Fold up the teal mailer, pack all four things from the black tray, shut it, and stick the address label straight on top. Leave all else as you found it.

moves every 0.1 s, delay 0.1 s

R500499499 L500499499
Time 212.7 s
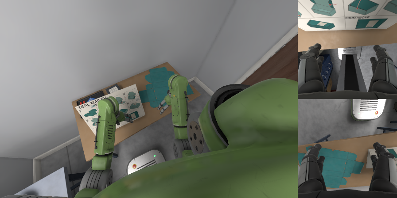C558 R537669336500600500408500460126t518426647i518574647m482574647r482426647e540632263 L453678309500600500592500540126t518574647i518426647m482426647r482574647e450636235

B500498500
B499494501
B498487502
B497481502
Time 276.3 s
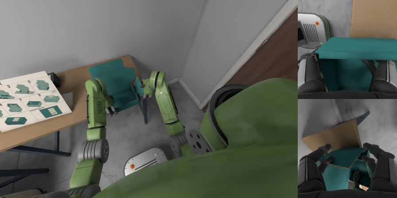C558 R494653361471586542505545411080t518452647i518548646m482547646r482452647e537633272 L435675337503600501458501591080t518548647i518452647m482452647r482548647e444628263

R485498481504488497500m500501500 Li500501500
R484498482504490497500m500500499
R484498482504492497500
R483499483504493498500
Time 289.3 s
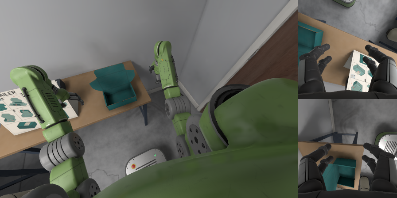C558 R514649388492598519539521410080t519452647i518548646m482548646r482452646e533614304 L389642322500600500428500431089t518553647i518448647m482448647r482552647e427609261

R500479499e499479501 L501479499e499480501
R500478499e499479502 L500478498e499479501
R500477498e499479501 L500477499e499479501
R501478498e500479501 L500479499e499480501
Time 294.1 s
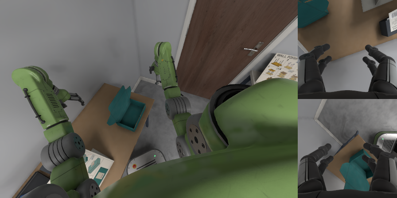C558 R515650388492598519539521410080t519452647i518548646m482548646r482452646e534613304 L389644321500600500428500430089t518553647i518448647m482448647r482552647e428608260

L467523454500486500500e496511476
L466523454500486500500e494513479
Re499500502 L466524455500486500500e493515481
L467524456500486501500
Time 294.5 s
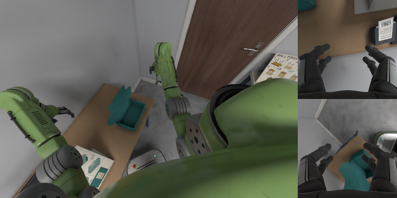C558 R515650389491598519539521410080t519452647i518548646m482548646r482452646e533612304 L374654302501600500445501417089t518553647i518448647m482448647r482552647e426613251

L468524456499487501500
L470523454499487500500
L471522452500486500500
L472522451500486501500
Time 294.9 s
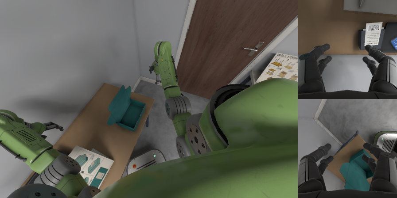C558 R515650389492598519539521410080t519452647i518548646m482548646r482452646e534612304 L361663285501600500461501408089t518553647i518448647m482448647r482552647e423619243

L472522451499486501500
L472522452499486501500
L472522453500486501500
L472522452500486501500
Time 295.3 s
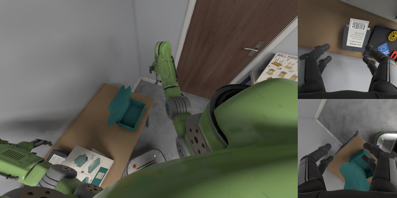C558 R515650389491598519539521410080t519452647i518548646m482548646r482452646e533612304 L348673264501600500481501402089t518553647i518448647m482448647r482552647e418625237

L472521452499486500500
L473521453499487500500
L475521455499488501500
L478521459499488501500
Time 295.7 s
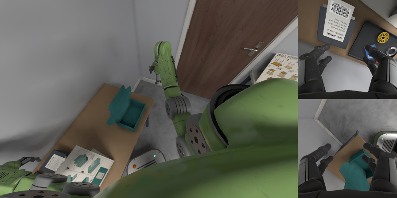C558 R515650389492598519539521410080t519452647i518548646m482548646r482452646e534612304 L334685241501600500504500400089t518553647i518448647m482448647r482552647e411627231

L481520463500489501500
L483520466500490501500
L485520467499490501500
L485520467499490501500
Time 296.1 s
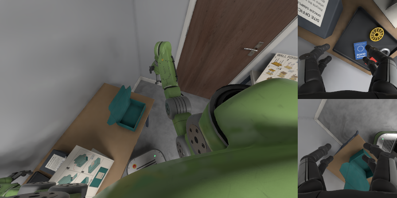C558 R515650389492598519539521410080t519452647i518548646m482548646r482452646e534612304 L325694225501600501521500402089t518553647i518448647m482448647r482552647e403627225

L484520467500491501500
L485518469500491501500
L492510481
L498502494
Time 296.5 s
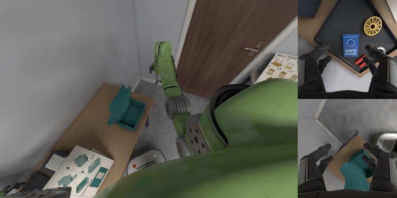C558 R515650389492598519539521410080t519452647i518548646m482548646r482452646e534612304 L319703212501600501535500406089t518553647i518448647m482448647r482552647e394624219

L501498500499500501500
hold
L502501501t500496500i500503500m500502500r500499500
L504512498t500494500i500505500m500504500r500497500
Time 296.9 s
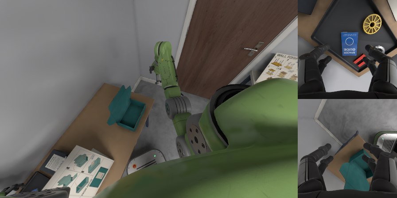C558 R515650389492598519539521410080t519452647i518548646m482548646r482452646e534612304 L318703211500600500535500406089t518552647i518448647m482448647r482552647e393624218

L506523495500500501500i500505500
L505525496i500505500m500504500r500496500
L503522498i500505500m500504500r500496500
L501515499i500505500m500504500e493495500
